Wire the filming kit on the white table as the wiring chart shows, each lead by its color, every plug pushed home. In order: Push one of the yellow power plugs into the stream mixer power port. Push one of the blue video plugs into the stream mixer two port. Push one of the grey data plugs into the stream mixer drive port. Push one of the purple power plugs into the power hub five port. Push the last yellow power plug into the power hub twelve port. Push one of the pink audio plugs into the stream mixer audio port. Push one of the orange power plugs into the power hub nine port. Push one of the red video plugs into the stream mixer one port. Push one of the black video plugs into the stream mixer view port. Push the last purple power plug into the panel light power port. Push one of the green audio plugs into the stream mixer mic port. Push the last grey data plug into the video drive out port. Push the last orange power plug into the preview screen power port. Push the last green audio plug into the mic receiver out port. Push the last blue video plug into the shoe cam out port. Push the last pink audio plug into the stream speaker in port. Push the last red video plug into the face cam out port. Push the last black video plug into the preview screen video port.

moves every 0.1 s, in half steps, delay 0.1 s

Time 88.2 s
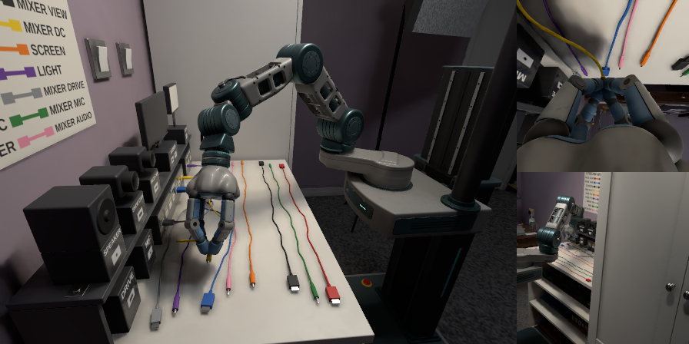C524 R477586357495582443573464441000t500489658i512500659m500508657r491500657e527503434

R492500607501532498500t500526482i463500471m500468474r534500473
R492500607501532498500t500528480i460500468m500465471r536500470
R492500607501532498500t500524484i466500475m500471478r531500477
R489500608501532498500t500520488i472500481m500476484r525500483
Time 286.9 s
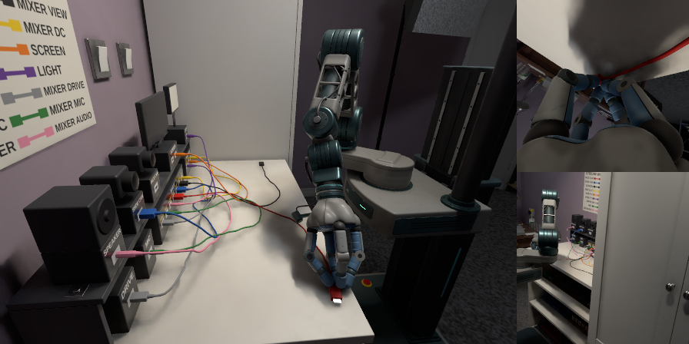C524 R542601348504575434600495500012t500481655i507500658m500512660r493500658e554495433

Rt500515492i468500477m500462473r532500477
R500496500t500517490i464500472m500458468r536500472
R501486498t500513492i463500469m500457465r538500469
R500468500t500513492i462500468m500456464r539500468
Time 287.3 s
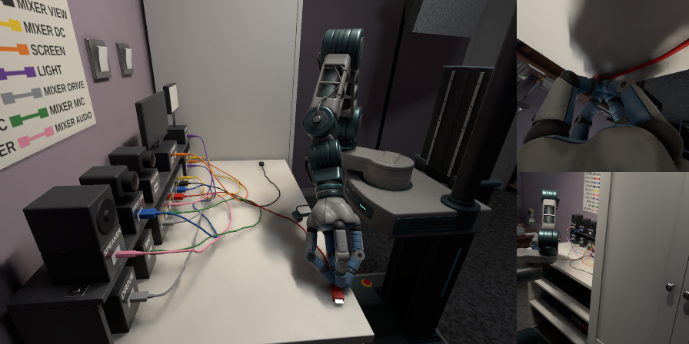C524 R542600348504575434600495500004t500488652i506500658m500511660r493500658e554495433

R500458500t500494506i499500500m500495498r501500500
R500470500
Rt500496504m500494497
Rt500502502
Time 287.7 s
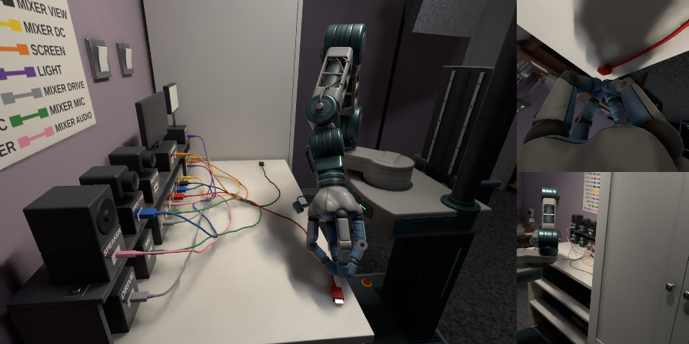C524 R543594349504575434600495500010t500484656i508500659m500513661r492500659e556492437

Rt500504500
R500498500t500505500
Rt500483500i499500498m500496497r502500497
Rt500484500
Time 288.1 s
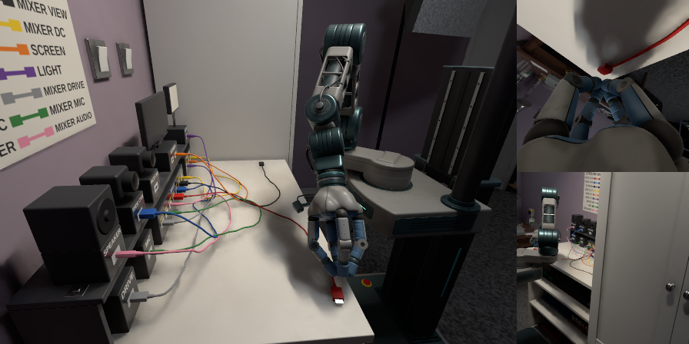C524 R542593348504575434600495500009t500485658i508500659m500513661r491500659e556492437

Rt500485499i498500497r503500496
Ri497500496m500496497
Ri497500497
Rt500499500
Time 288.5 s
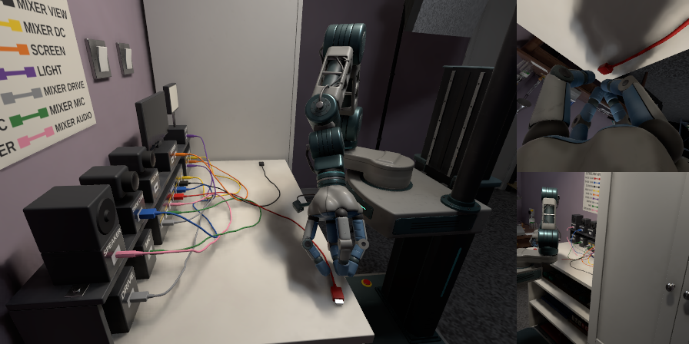C524 R542593348504575433600495500026t500468657i508500657m500514660r491500656e556492437

hold
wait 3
R510512494500512500500
R519524489498524499500e526508483
R519526489498520499500
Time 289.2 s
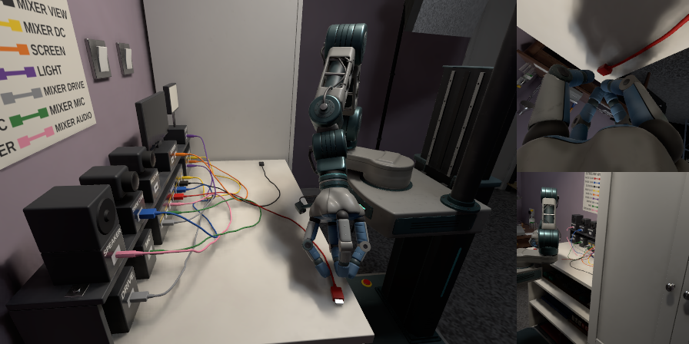C524 R544595348500575433600494494027t500467657i508500656m500514659r492500656e557492436

R509522495
R500522500
R500520500
hold
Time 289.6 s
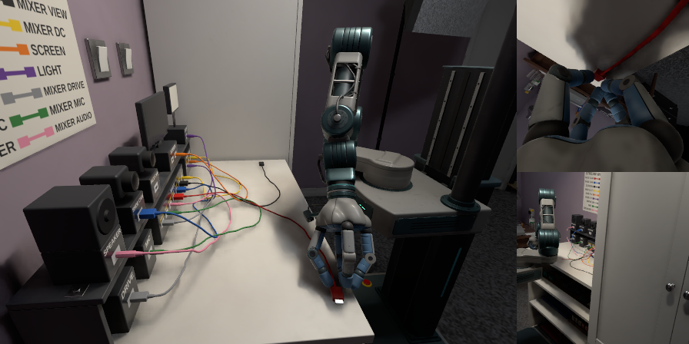C524 R545600347496574433599494488027t500467657i508500656m500514659r492500656e559494433

R500504500
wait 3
Ri498500501m500492498r502500501
hold
Ri497500501r503500501
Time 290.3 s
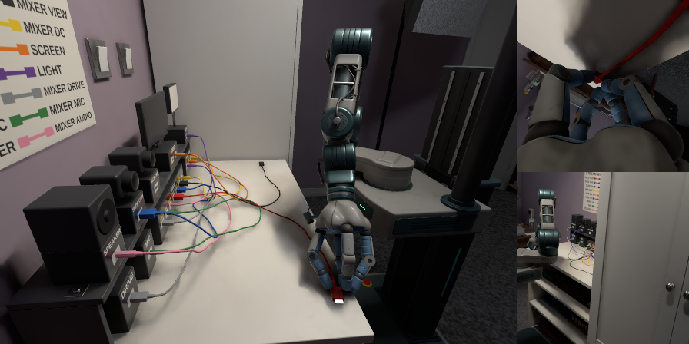C524 R545601347496574433599494488027t500467657i508500657m500514659r491500656e558495431

Rt500511496i485500491m500479488r515500491
R500500500t500519493i475500482m500468479r525500482
Rt500517493i474500482m500468479r525500482
Rm500469479
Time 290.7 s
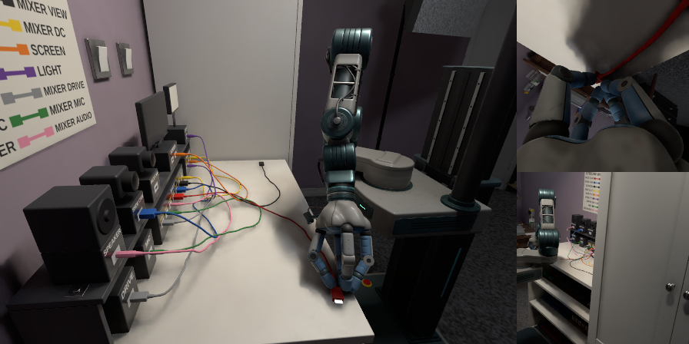C524 R545601347496574433599494488019t500474655i507500657m500512660r493500657e558495432

hold
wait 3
R500498500
R500492500
R500484500
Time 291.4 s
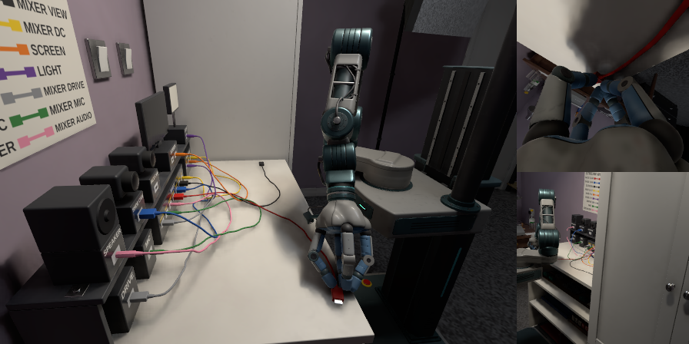C524 R545601347496574433599494488018t500474655i507500657m500511659r493500657e558495432

R500468500
R500458500
R500470500
R500488500
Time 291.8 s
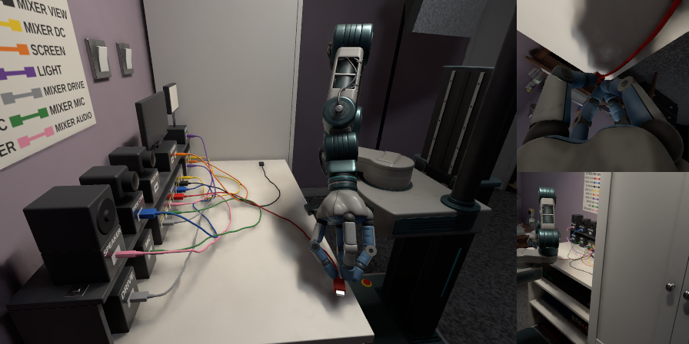C524 R545594347496574433599494488018t500474655i507500657m500511659r493500657e560492436

hold
hold
R481474509500510500500
R458450520500522500500
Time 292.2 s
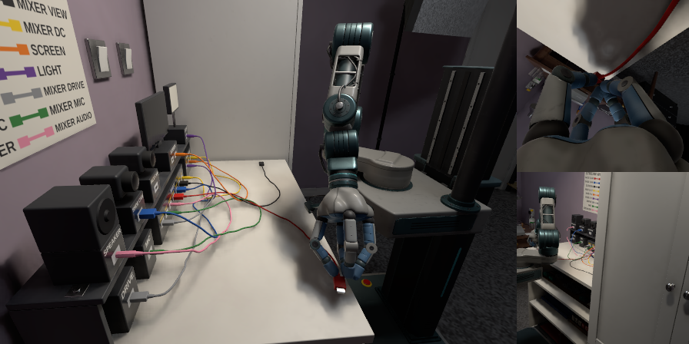C524 R545593347496574433599494487018t500474655i507500657m500511659r493500657e560491436

R439452531500530500500t500514494i473500481m500467477r526500481
R430468536503534499500
R424476535503538499500t500518491i468500475m500462471r531500476
R422474534500540500500t500514494i473500481m500467477r526500481
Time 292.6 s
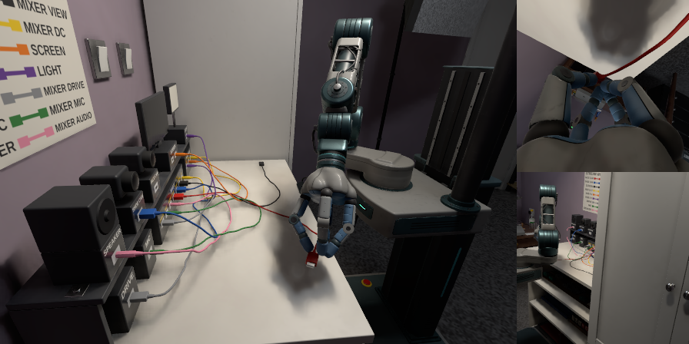C524 R531584353481575436594494465018t500474655i507500657m500511659r493500657e563488445

R423474537499538502500
R423474537500538500500t500518491i468500475m500462471r531500476
R424474535500538500500i469500476m500463472
R424474535502538501500t500514494i473500481m500467477r526500481
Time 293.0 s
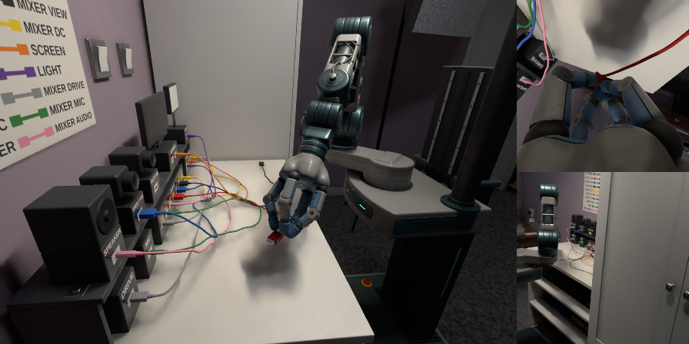C524 R514578361464574444580493440018t500474655i507500657m500511659r493500657e563487449

R422474534502538501500
R422474534500538500500i473500480
R422476534500538500500i474500481
R424474535502538501500t500513494i475500482m500469479r524500483
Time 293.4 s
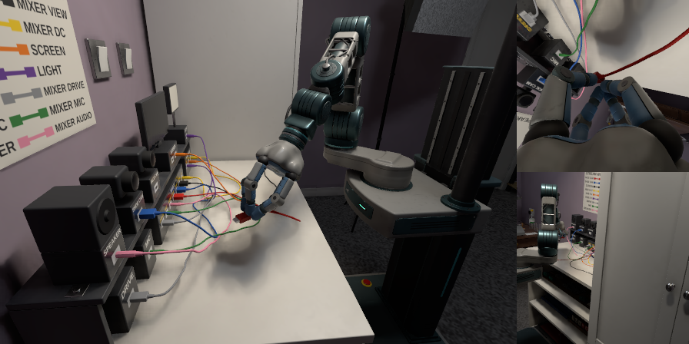C524 R497573369451575456560493421018t500474655i507500657m500511659r493500657e562486450

R424474535502538501500t500514493i473500480m500467477r526500481
R422474534500538500500
R422474534500538500500t500518491i468500475m500462471r531500476
R422476534502538501500t500513494i475500482m500469479r524500483e477516474
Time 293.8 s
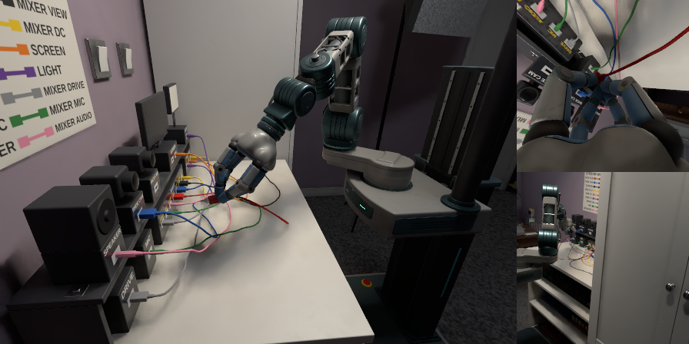C524 R480567377441575472536493407018t500474655i507500657m500511659r493500657e559487447

R417480531501536503500t500514494i473500481m500467477r526500481
R414486528499530502500
R419498513500520500500t500518491i468500475m500462471r531500476
R431508501i469500476m500463472
